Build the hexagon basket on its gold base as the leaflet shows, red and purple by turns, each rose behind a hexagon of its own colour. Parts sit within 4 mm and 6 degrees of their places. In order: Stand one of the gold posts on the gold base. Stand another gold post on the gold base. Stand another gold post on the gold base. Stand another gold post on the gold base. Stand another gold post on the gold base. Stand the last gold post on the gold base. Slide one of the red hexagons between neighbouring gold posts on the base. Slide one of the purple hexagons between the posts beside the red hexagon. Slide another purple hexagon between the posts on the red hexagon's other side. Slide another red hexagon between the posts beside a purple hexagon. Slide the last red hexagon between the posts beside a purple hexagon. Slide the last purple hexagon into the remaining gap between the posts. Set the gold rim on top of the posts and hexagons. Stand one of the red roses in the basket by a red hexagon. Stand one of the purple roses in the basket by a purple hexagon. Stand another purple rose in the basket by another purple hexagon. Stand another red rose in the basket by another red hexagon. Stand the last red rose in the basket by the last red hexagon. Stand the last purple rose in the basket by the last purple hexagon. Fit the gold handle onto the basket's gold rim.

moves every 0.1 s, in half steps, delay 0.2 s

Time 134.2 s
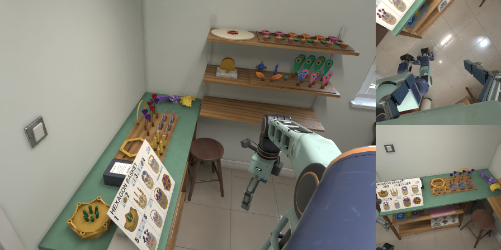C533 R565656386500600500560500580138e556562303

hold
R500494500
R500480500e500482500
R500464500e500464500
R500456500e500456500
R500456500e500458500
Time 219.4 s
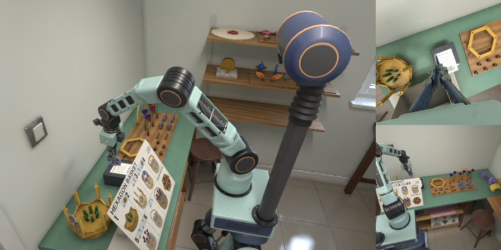C533 R424684453489598514514488598004e497570406

R485474374491454488500
R489472373492456490500
R490472371492460490500
R493474377492466492500
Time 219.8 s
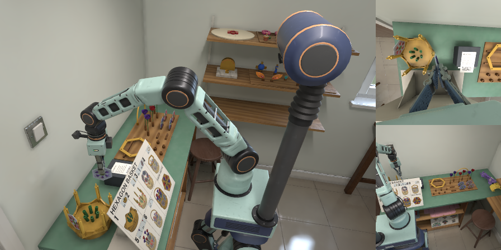C533 R420678424495600504477495597004e500569402

R496478386492474493500e501506469
R497484400495480495500
R498500418
R499518441
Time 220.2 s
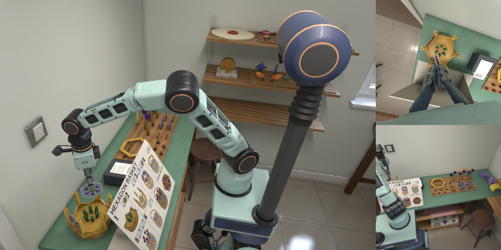C533 R420672399500600500457500590004e500570396

R501524467
R499524488
R500516500
hold
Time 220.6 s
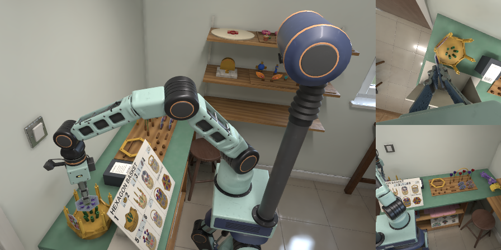C533 R420677391501600499456501590004e499572392

R500498500
hold
hold
hold
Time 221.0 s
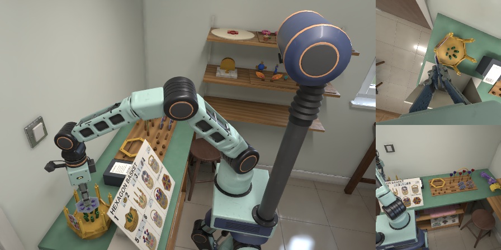C533 R420677391501600499456501590004e499572392

R500528500
R500556500
R498556500
R500538502
R500524502
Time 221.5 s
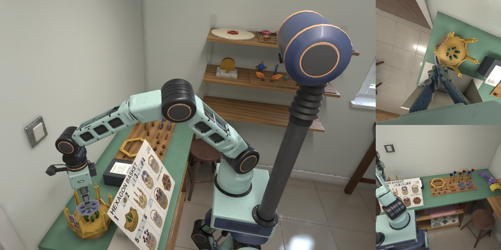C533 R420685391501600499456501590004e496575392

R500516500
R500508500
hold
R500500500
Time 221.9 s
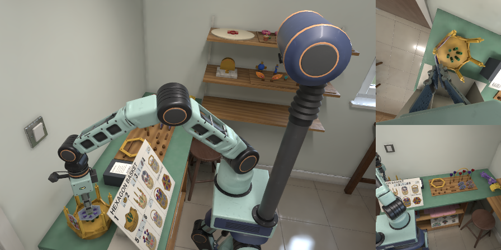C533 R420690391501600499456501590004e495576391

hold
R500506500
R500530500
R500558500
R500570500
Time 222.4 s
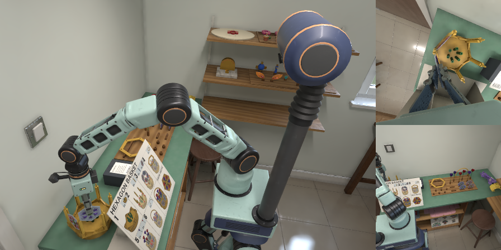C533 R419691391500600499456501590004e494577391

R500564500
R500544500e484522493
R500524500e492514493
Re498504498
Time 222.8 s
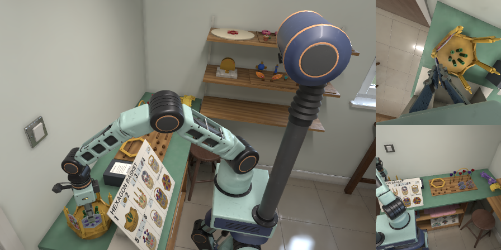C533 R419705391501600499456501590004e489583390

hold
R500500500
hold
R500500500500498498514
hold
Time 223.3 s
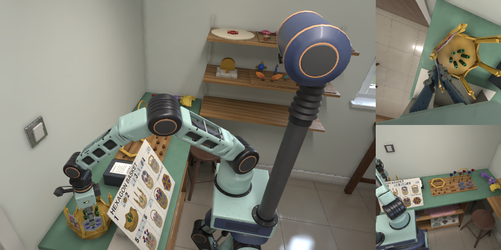C533 R420707391501600499456501590004e489584390

R500500500500500500500
hold
hold
hold
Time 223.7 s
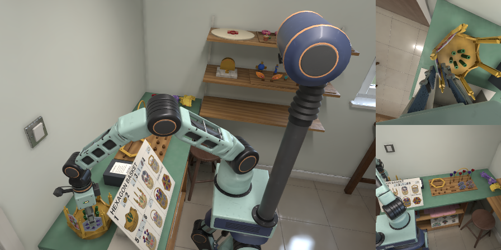C533 R420707391501600499456501590020e488584390

R500452500
R501406506
R511404543500504502500
R520434582500510502500
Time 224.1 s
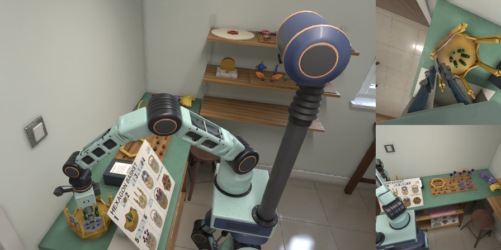C533 R419700391501600499456501590020e492579391

R527466613503518503500e528464535
R531488624505526505500e521472530
R534498628508534507500e517478531
R533498630508538508500e515482530
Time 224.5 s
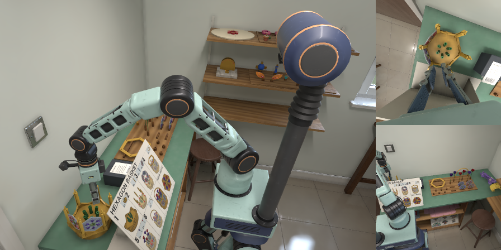C533 R424688410498600500465499594020e499570399

R533498630508540508500e510486528
R532498628508542508500e506490527
R532500628508546510500e503494522
R533500630511548512500
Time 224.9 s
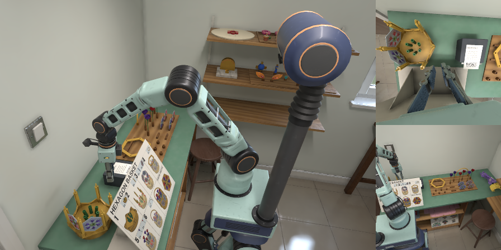C533 R431688438493600507493493600020e501567406

R532498628511550512500
R534498628510552510500
R534498626510552510500
R532498626511552512500
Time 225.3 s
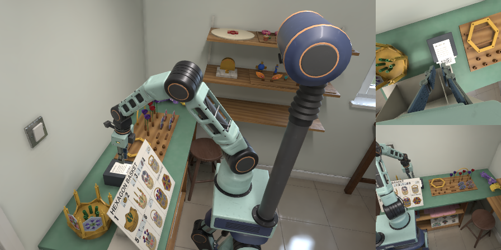C533 R438688466488598517531488594020e500567411

R533498630511552514500
R532500628511552514500e467530526
R532498628513554512500e461536527
R532498626511552512500e461540535
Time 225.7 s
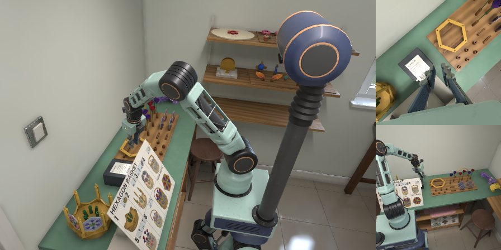C533 R445688494489595528566486574020e494572418

R532498628511550512500e462544543
R535498630511550512500e464548551
R532498626511546512500e467550556
R532500626511544512500e469556562
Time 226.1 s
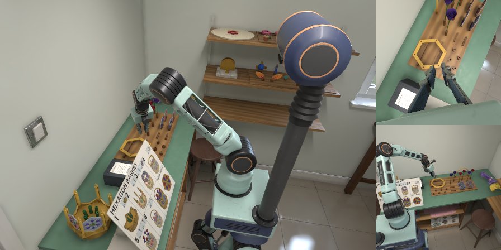C533 R452687522494592538591489541020e486581428

R532508628510542510500e475564571
R532516628508538510500e481570580
R531528624508534508500
R528540619508530508500
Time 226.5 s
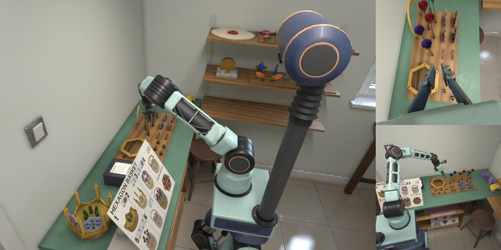C533 R459688550502589545600494508020e480596444

R523554605506524507500
R517560588505516505500
R512560563505508503500
R506552544
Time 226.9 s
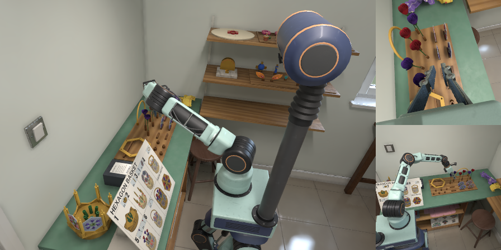C533 R465698575508588547599499486020e481614463

R503540530
R502528518500498502500
R500514508
hold
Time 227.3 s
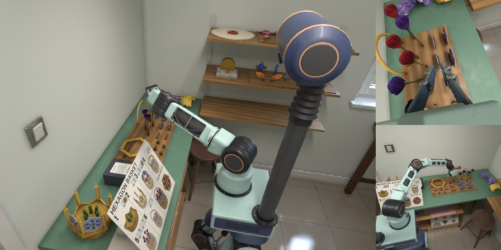C533 R466708584508587548599500483020e484622470

hold
R500500498
R500506502
R502534520
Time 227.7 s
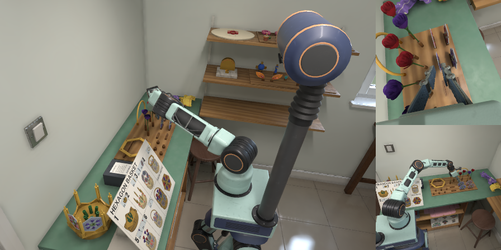C533 R466709585507587548599500484020e484623471

R506560536500500500497
R507554531
R503526516
R501506504
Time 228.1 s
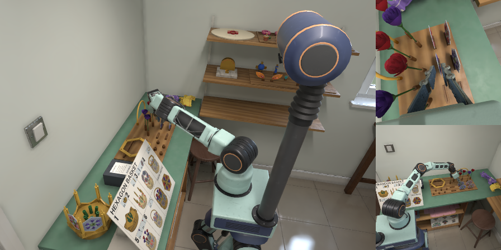C533 R467718590508588548599500484017e488632477

hold
hold
R498500500500500500483
hold
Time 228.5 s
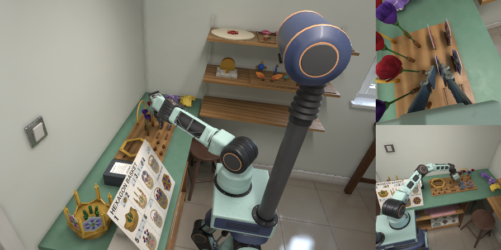C533 R467719591507587548599501484017e488633477

hold
hold
hold
hold
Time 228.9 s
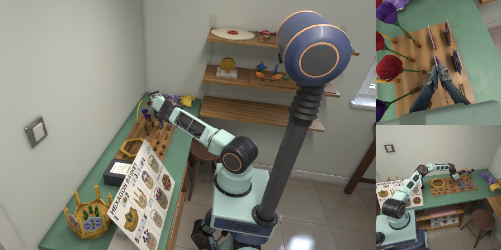C533 R467719591508587548599500484004e488633477

hold
hold
R500474500
R499448494
R495432466
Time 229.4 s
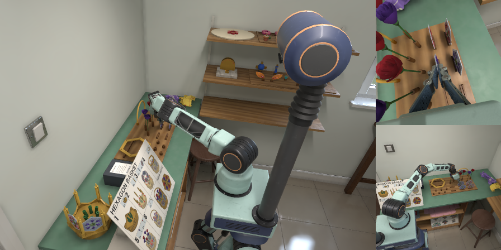C533 R467718591507587548599501484004e488632477

R489436431498500498500e460428431
R482450398496500499500e454426410
R478468380494500499500
R474478373490500500500
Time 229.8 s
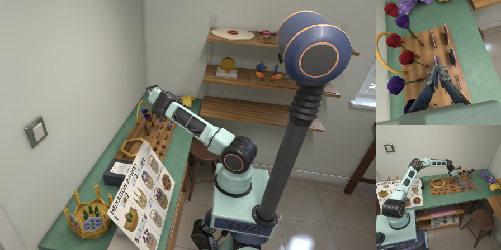C533 R465705577506588547599501485004e481616464

R471480369487500499500
R469480370487500499500
R468480372487500499500e490458410
R464480375487498499500e495464413
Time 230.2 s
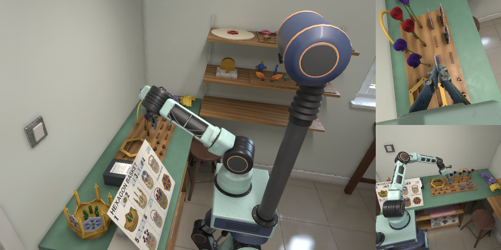C533 R459700549505591542599501486004e477601443

R462480373486498501500e502464418
R460480374486500501500
R458480376485500499500
R454480375485498499500
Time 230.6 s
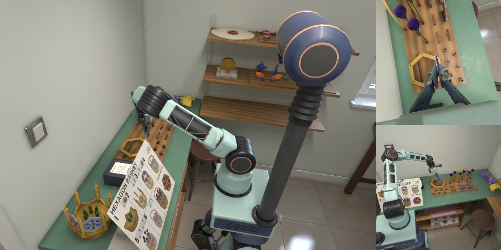C533 R451695522504594533599500487004e477593424

R453480377486498501500
R451480380486498501500
R449478378484498501500
R446478377484498501500e514490450
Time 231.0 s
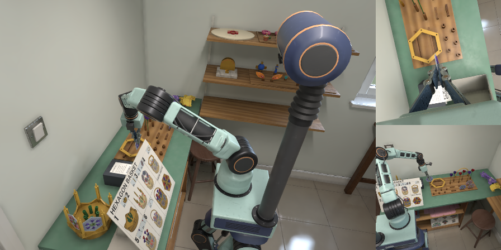C533 R441691495503597524599500489004e481587410

R445480381486498501500
R441480382486498501500
R440480384486498501500
R438478385486498501500
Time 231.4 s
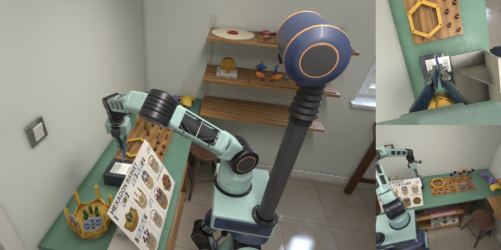C533 R430686469502599514600499491004e484585400

R436480385488498501500e499510469
R434480385488498501500e496516472
R433480390490498502500e493518479
R431480392490498502500e491522486
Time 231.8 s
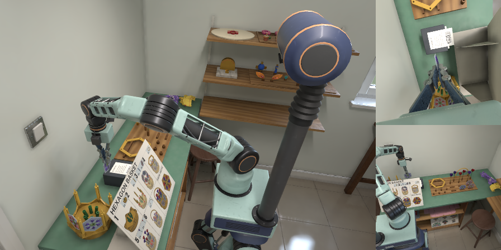C533 R416681444502600506600498492004e485587393

R429480393490498502500e485528489
R433482402492500502500
R440484413
R450492431
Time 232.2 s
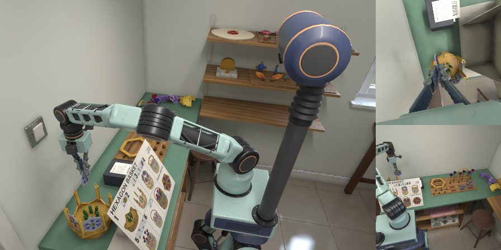C533 R402676421501600500600499493004e482593390

R462500447
R477510468
R489516488
R496514499
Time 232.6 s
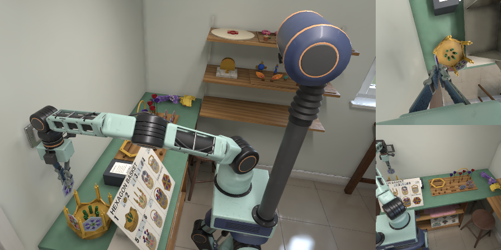C533 R393676409501600500600499493004e478600390

hold
R500500500
hold
R500504500
R500528500
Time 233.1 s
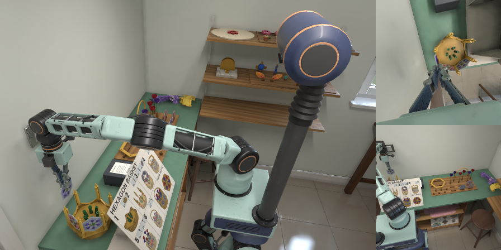C533 R393678409501600499600499493004e477600390

R500554500498500498500
R500556500
R500540500
R500522500
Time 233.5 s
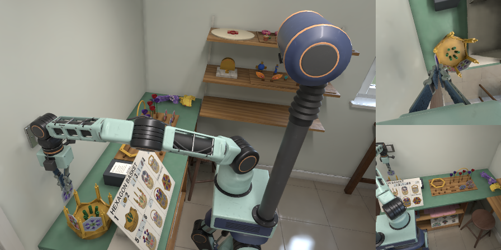C533 R393685409502600498600498493004e476604390

R500516500
hold
hold
hold
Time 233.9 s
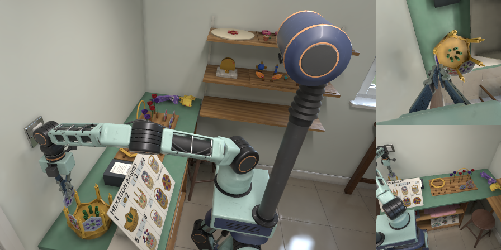C533 R393690409502600498600498493004e475605390

R500500500
R500506500
R500530500
R500558500e494528489
R500570500
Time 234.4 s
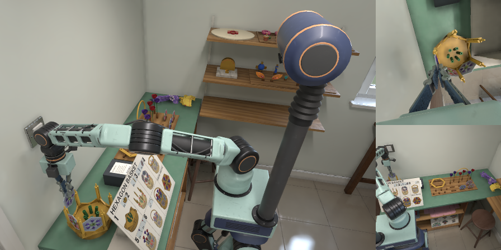C533 R393691409501600498600499493004e475606390

R500564498
R500544500
R500524500500500502500
R500508500
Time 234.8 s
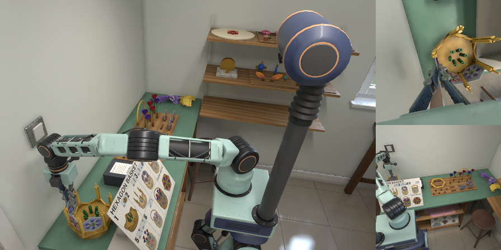C533 R393705409502600498600498493004e473612389

hold
R500500500
hold
R500500500500500500514
hold
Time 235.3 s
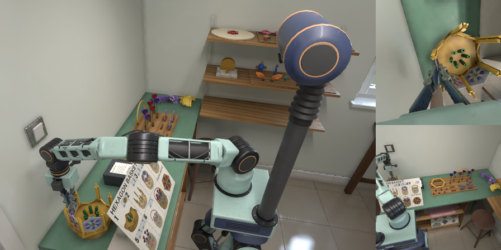C533 R393707409501600498600499493004e473612388

hold
hold
hold
hold
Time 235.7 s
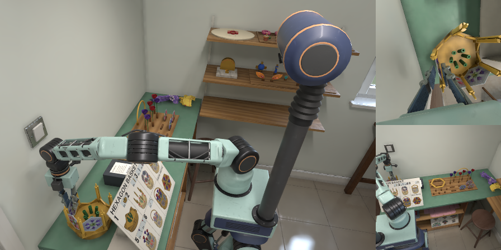C533 R393707409501600498600499493020e473612388

R500468500
R500436500
R500420500
R502430502
R500444500
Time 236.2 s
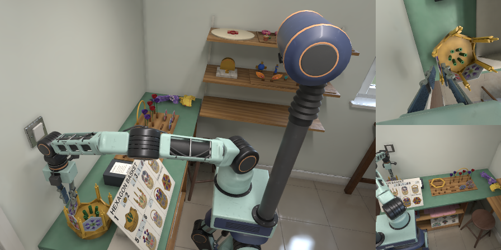C533 R393696409501600499600499493020e475607389

R500462500
R500480500
hold
hold
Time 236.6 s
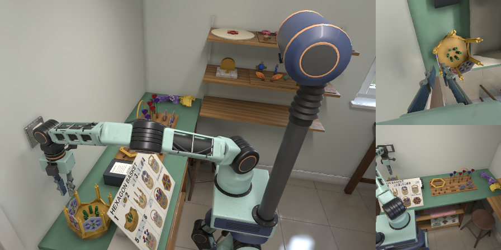C533 R393687409501600499600499493020e476603390

hold
B500498500
B500493500
B499487500
B499480500
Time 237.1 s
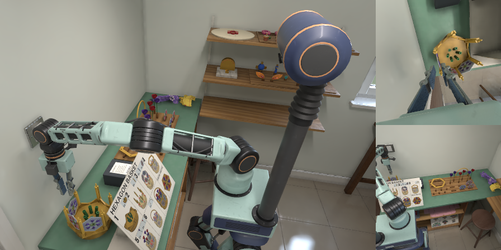C533 R393687410501600499600499493020e476603391

B499474499
B499470499
B498468500
B498466500
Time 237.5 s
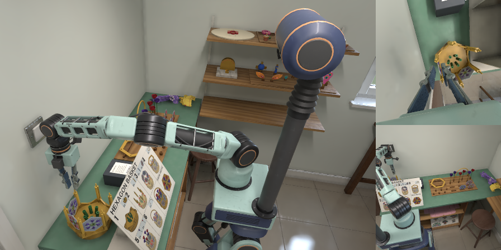C533 R395687421501600499600499493020e479603401

B498467499
B498468499
B498472500
B499477500
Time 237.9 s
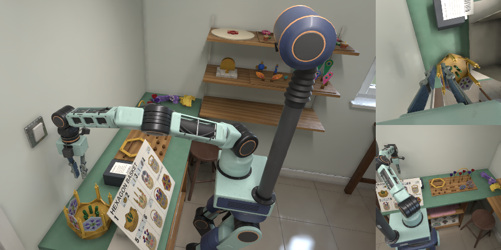C533 R398687435501600498600499492020e482603416

B499482499
B500488499
hold
hold
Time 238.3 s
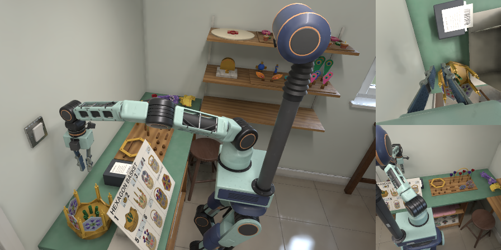C533 R400687444501600498600499492020e483603424

hold
hold
hold
hold
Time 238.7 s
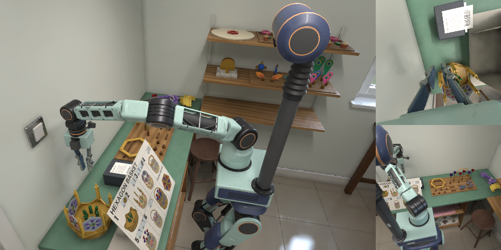C533 R400687443501600498600499492020e483603424

R512488526
R525478556
R538482586502500500500
R546494606504502499500
R550500614506502499500
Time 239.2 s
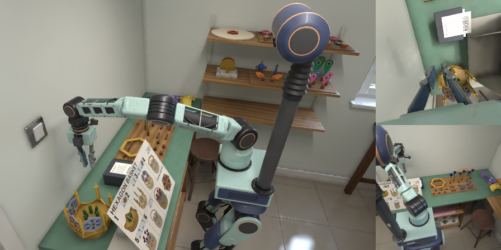C533 R403684451501600499600499492020e485598426

R551500616508500498500e505480523
R553500615508502498500e503484524
R552500613508502498500e502486528
R551498618510502498500
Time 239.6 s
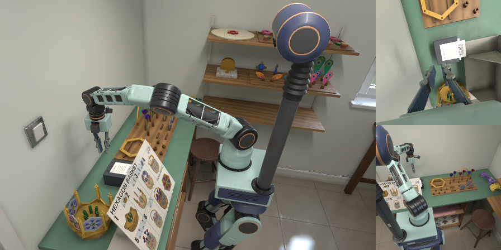C533 R414684476501600503600499492020e487592432

R551500616510502498500
R550500614510502498500
R553498617512502499500
R552500613512502499500e496500538
